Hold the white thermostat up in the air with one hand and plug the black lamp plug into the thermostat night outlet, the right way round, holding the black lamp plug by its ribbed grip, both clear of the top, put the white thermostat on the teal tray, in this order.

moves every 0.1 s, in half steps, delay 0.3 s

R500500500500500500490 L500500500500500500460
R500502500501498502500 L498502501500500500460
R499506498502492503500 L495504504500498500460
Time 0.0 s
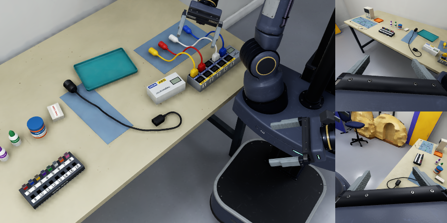C553 R524723494471537412405478522110e593654512 L569716388413546516520505598110e683654408

R496514498507484505500 L486508508500494497500
R493524501510474510500 L477514513502490496500
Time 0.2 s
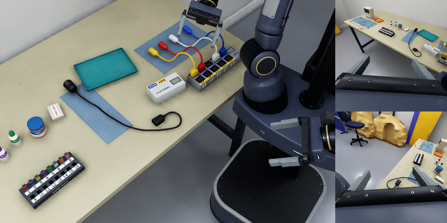C553 R524723494471537412405478521106e592654512 L568717388413546516520505598110e683654408

R488534501514464514500 L471520518503488495460
R487542500518458516500 L463526521502484493471
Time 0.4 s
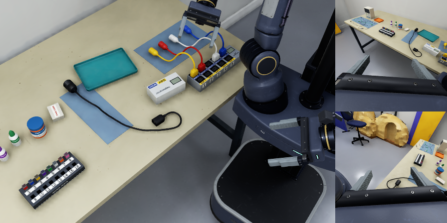C553 R523724494474538411404476518100e591654512 L568717389413546515519505598103e683654408

R486546501521452517500 L453530524502480493500
R486548501520450520500 L447534529504478492500
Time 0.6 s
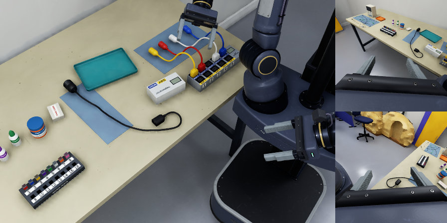C553 R522727494483541411404471505100e586654514 L565719390413548511515504599074e681654407

R483550501522448521500 L445540533504478489500e431500460
R482548504520450520500e380516416 L446538532504478489500e424506455
